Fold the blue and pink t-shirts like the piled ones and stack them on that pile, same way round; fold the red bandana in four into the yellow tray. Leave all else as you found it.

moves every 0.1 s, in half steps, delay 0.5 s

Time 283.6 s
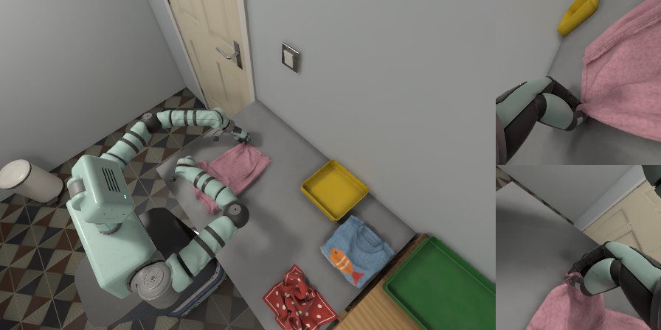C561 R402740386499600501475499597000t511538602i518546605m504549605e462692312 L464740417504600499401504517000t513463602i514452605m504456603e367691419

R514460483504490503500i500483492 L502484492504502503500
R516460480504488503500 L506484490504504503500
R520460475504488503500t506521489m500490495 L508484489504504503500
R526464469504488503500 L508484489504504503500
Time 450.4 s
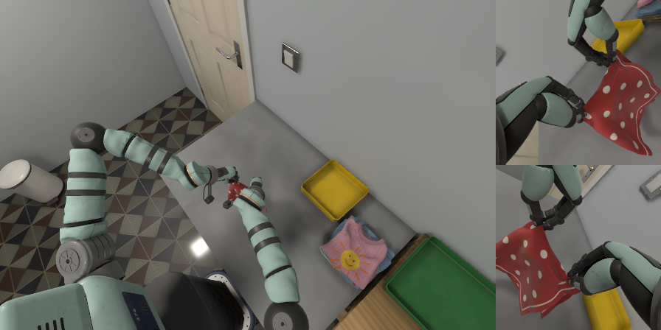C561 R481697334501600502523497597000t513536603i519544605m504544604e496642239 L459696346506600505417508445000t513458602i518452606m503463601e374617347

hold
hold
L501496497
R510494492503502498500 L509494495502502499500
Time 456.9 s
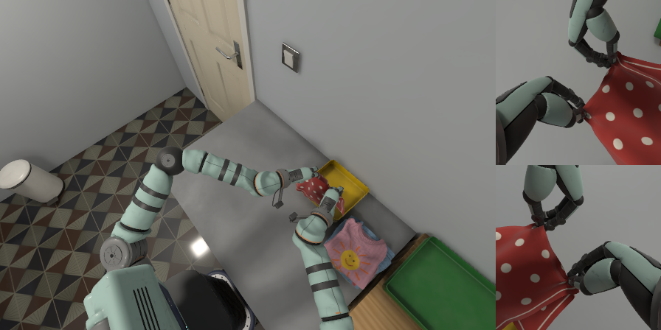C561 R547687324550577540541438567000t513536603i519544605m504544604e523665216 L531687344555574538421561496000t513458601i518452606m503463601e419646343

R498498497e506516506 Le504514503
R498502497e506516506 L496502497
Re502510508
hold
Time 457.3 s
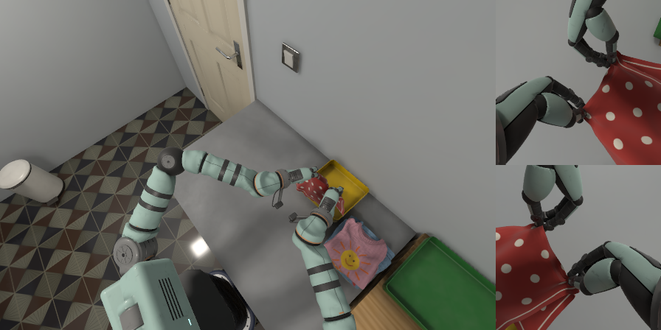C561 R547687324550577540541438567000t513536603i519544605m504544604e525669216 L531687343555574538421561496000t513458601i518452606m503463601e418649344

hold
hold
hold
R500500500
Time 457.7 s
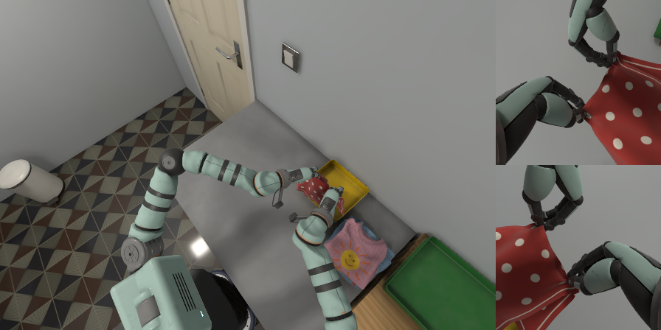C561 R547687324550577540541438567000t513536603i519544605m504544604e527672216 L531687343555574538421561496000t513458601i518452606m503463601e418651345

hold
hold
hold
hold
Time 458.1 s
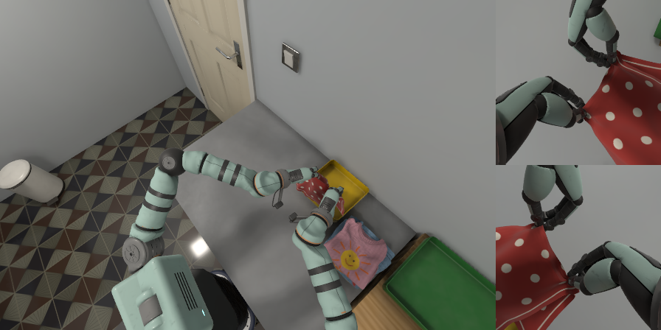C561 R547687324551577540541438567000t513536603i519544605m504544604e527672216 L531687344555574538421561496000t513458601i518452606m503463601e418652345

hold
hold
hold
hold
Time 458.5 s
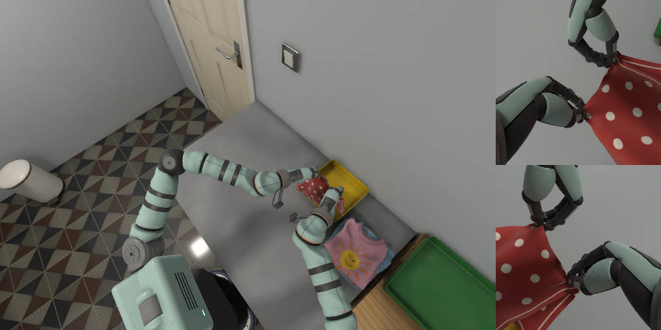C561 R547688324550577540541438567000t513536603i519544605m504544604e527672217 L531687344555574538421561496000t513458601i518452606m503463601e418652345

hold
hold
hold
hold
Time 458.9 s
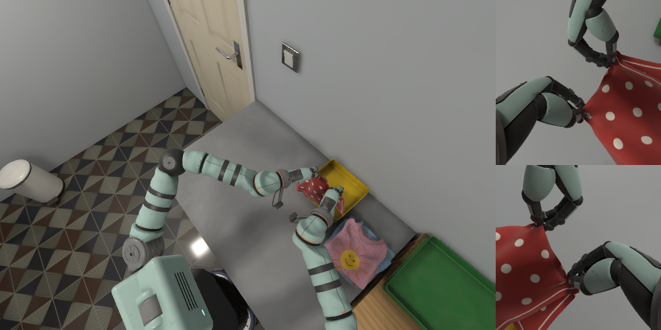C561 R547688324550577540541438567000t513536603i519544605m504544604e527672217 L531687344555574538421561496000t513458601i518452606m503463601e418652345

R498496497 L497494499
R495484496e500512504 L496484497e502514508
R495466496e497516506 L495468496502500499500e499518514
R495454496e490508506 L494452497e498512513
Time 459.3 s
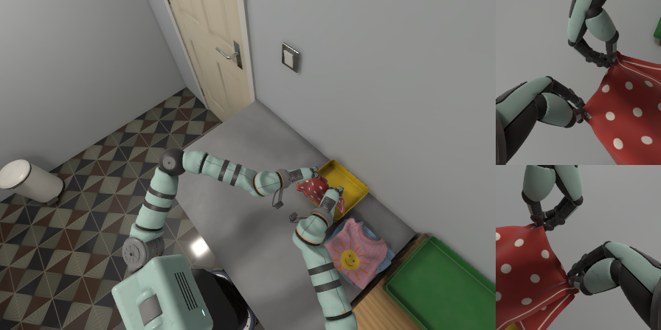C561 R547688324550577540541438567000t513536603i519544605m504544604e527672217 L531687344555574538421561496000t513458601i518452606m503463601e418652345

R495446496501500497500e483496507 L494444497501500497500e498504505
R495444496e482492508 L495444496e502498499
R498458497e482488508 L499456498e504494495
R502466499e481484506 L500464500e503492494
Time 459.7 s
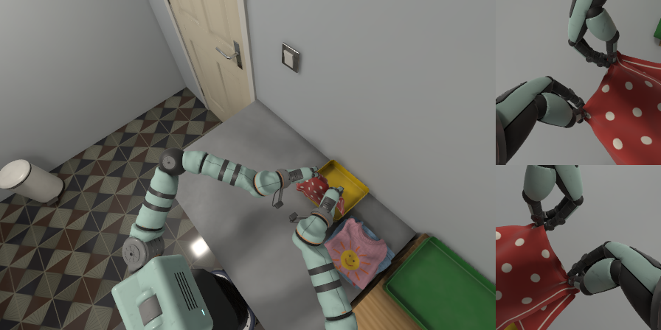C561 R547685324550577540541438567000t513536603i519544605m504544604e527674217 L531685343555574538421561496000t513458601i518452606m503463601e417653346

R502462499e480478504 L500462500e502488492
R499456498e478476505 L497458499e503486489
R496456497e478476505 L496458497e503484489
R497462499e479476507 L499460498e505486488
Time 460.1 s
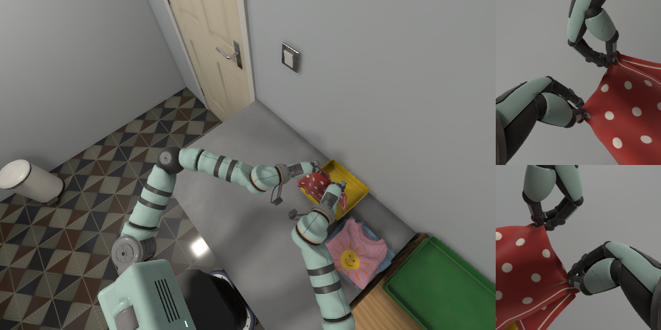C561 R546673323551576540540438567000t513536603i519544605m504544604e523671218 L530673343556573538422562496000t513458601i518452606m503463601e416651347

R500466500e479480507 L500464500e505488488
R502466499e479480507 L500464500e505488488
R501462497e477480508 L500464500500500500500e506490485
R499464498501500502500e475482512 L499464498e507494484
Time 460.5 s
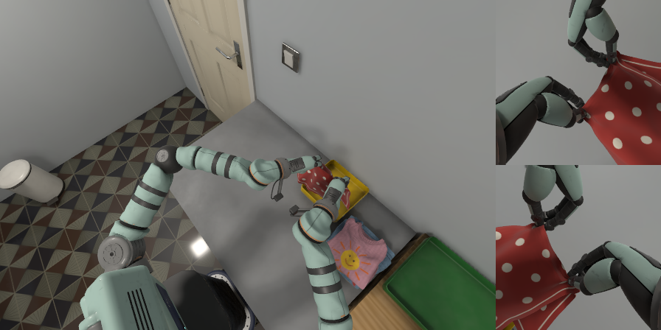C561 R546666324551576540540438567000t513536603i519544605m504544604e520667218 L531666343556574538421562496000t513458601i518452606m503463601e415648345

R499470498e475484512 L499470498500500500500e507498484
R500484500498500501500e477494513 L500482500e508508486
Re483510514 L501496502e509522491
R502502499 Le507520496
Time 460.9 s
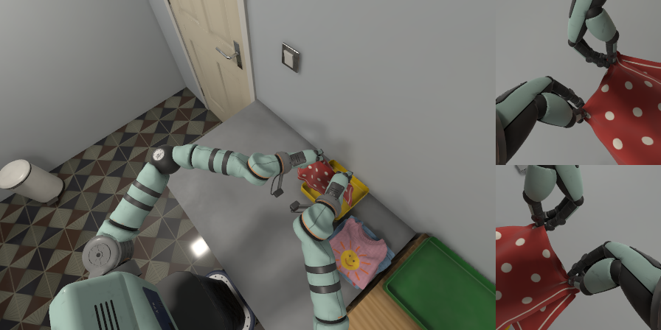C561 R546658324551576540540438567000t513536603i519544605m504544604e516661219 L531658343556574538421562496000t513458601i518452606m503463601e415644343

L500498500500500500500
hold
hold
hold
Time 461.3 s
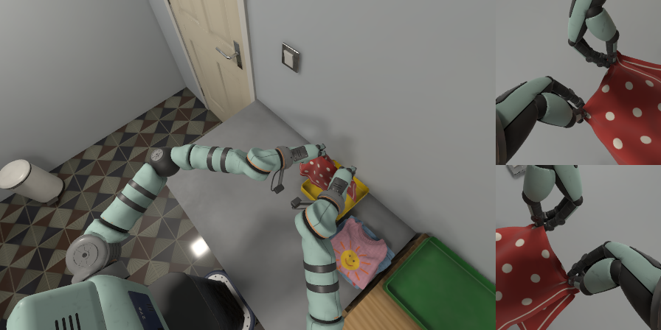C561 R547652324550577540541439568000t513536603i519544605m504544604e511658221 L531652343556574538421561496000t513458601i518452606m503463601e416644340

R483494494498500501500 L483494494499500503500
R470496491496500505500 L470496491496498505500
R463496491495498507500 L460498490492498507500
R458496491493498508500 L456498490493498508500
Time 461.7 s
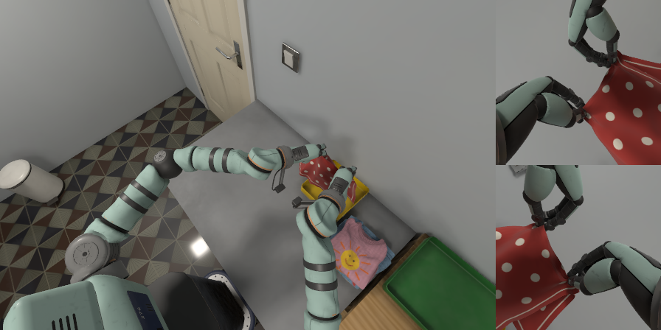C561 R547653324550577539541439568000t513536603i519544605m504544604e510660221 L532653344555574538421561496000t513458601i518452606m503463601e416646340

R453496489492498507500 L451498490493498508500
R450498489493498508500 L449498490491498509500
R446498489491500509500 L444496490490498510500
R444498490490500510500 L441496489490498510500
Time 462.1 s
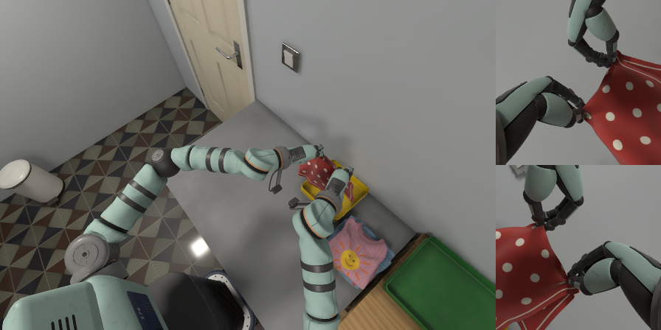C561 R543653323548579538542441569000t513536603i519544605m504544604e510660221 L527653343553576537420559494000t513458601i518452606m503463601e413645342

R441498492490498510500 L438498491490498510500
R436498492490498510500 L434500493489498513500
R437498494489498513500 L432500492489498513500
R435500495489496513500 L433498494489496513500
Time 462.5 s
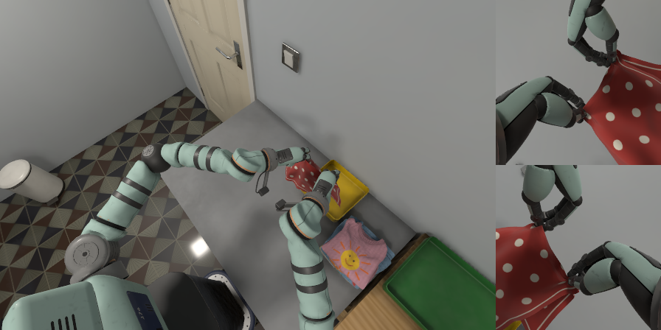C561 R533654321542584534545448573000t513536603i519544605m504544604e509661223 L517654341548582533416553489000t513458601i518452606m503463601e405643346

R434500496490496510500 L432498497489496513500
R433500498490496510500e483490523 L430500498491496512500
R434500500490496510500 L430500498490496510500
R435502502490496510500 L431500499490496510500
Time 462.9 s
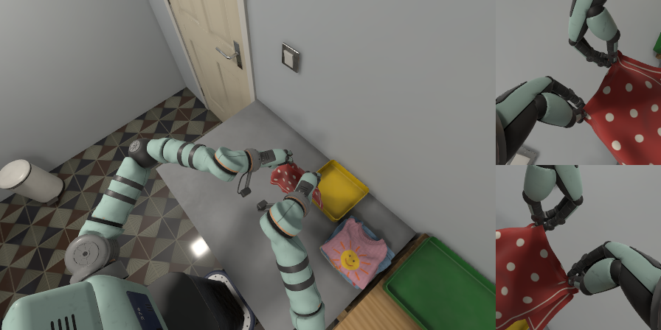C561 R521654320536588529547455576000t513536603i519544605m504544604e507662226 L505654340541587528413546485000t513458601i518452606m503463601e397641349

R435502502490496510500 L432502501491496512500
R437502503491496512500 L435500502491496512500
R440500503492496511500e482484521 L437500503490496510500
R443500504491496509500e490470515 L441500501491496509500
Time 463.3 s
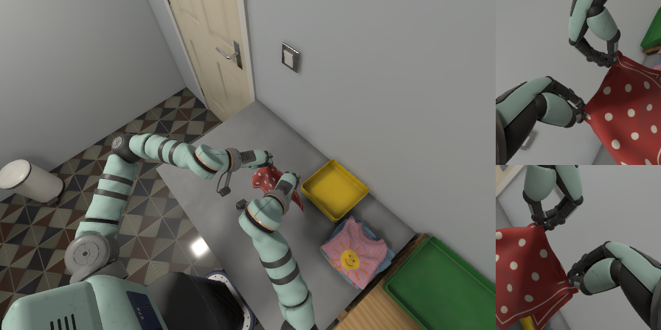C561 R506655320528593523548466581000t513537603i519544605m504544604e503661231 L489655339533592522410537479000t513458601i518452606m503463601e386638351

R446502505493496508500e488470516 L445500503491496509500
R450500505493496508500e487472514 L447500504491496509500
R456500506493496508500e488468511 L452500504493496508500
R458500507495496507500e490466510 L456500504495496507500
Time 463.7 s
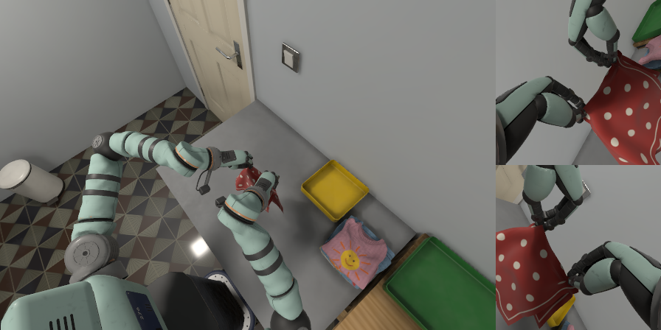C561 R490657322518597516548477585000t513537603i519544605m504544604e497658238 L473656340524596516408528473000t513458601i518452606m503463601e370634351

R463500504495496507500e492468507 L463500502495498507500
R470500503496498505500e489480509 L470498503496498505500
R484498500 L482496501497498504500
hold
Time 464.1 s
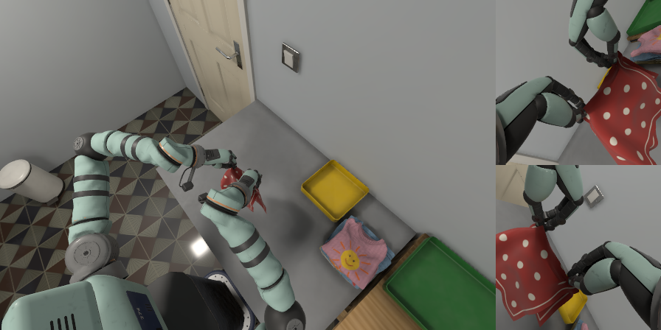C561 R480657323513599511547484587000t513537603i519544605m504544604e496653240 L462657341518598511407521469000t513458601i518452606m503463601e362632350

hold
R501496497
hold
hold
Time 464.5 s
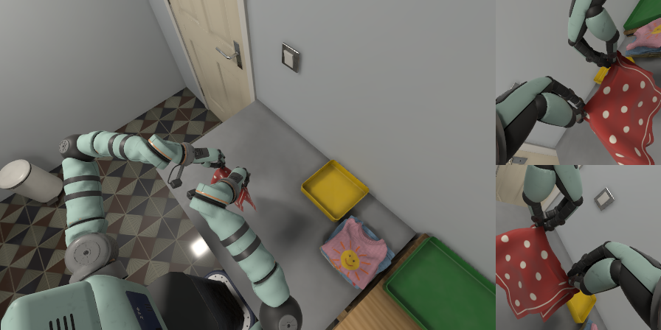C561 R471658325508599508546490588000t512537603i519544605m504544604e493646242 L453658342514599507407516467000t513458601i518452606m503463601e354630348

hold
R499496494 L500496496
hold
R502496495499500503500
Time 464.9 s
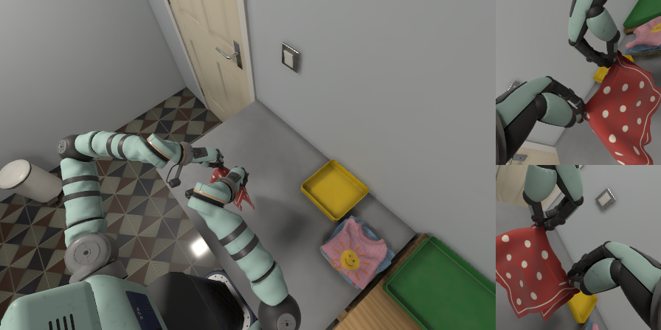C561 R471658326508599507546490588000t512537603i519544605m504544604e493646243 L453658343513599507407514466000t513458601i518452606m503463601e354629348

L500496496
R500498496500500500500
hold
Lt503484491i498519491
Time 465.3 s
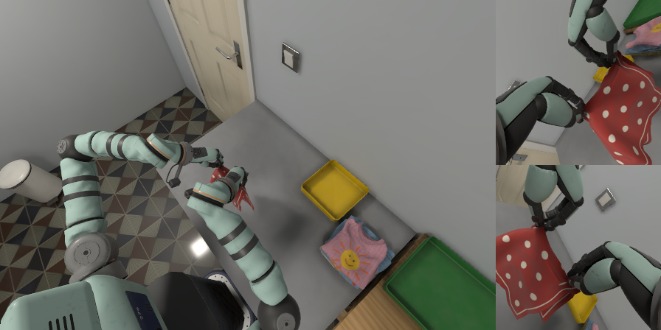C561 R471658325508599508546490588000t512537603i519544605m504544604e493646243 L453658343513599507407514466000t513458601i518452606m503463601e354629348

Lt502493497i499513495m500497502
Lt500506501i499504498m500491503
Lt499511503i498500500m499491504
Lt499513503i498500499m499491503
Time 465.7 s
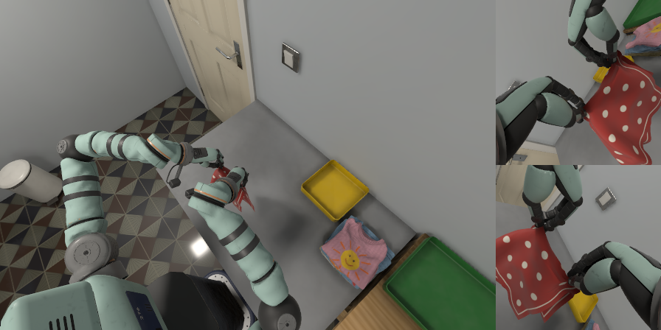C561 R471658325507599507546490588000t512537603i519544605m504544604e493646242 L453658342513599507407514466000t513458601i518452606m503463601e354629348

Lt500512503m500493502
Li499498499m501494500
Ri497484492 Lt500503500i500497500m501496500
hold
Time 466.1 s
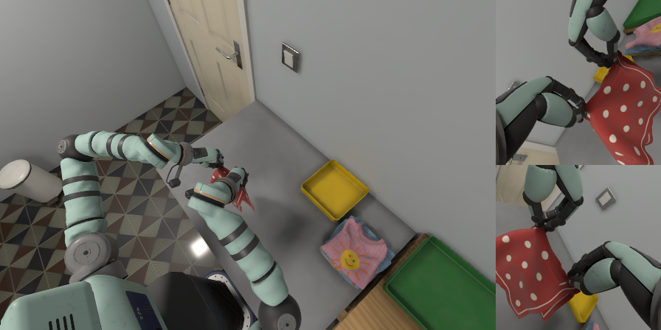C561 R471658325507599507546490588000t512537603i519544605m504544604e493646242 L453658342513599507407514466000t513459602i519451606m503460602e354629348

hold
Rt504523488 L499496498t500502500i500497500m500497500
hold
Ri497484492 L496496497t500505500i500495500m500495500
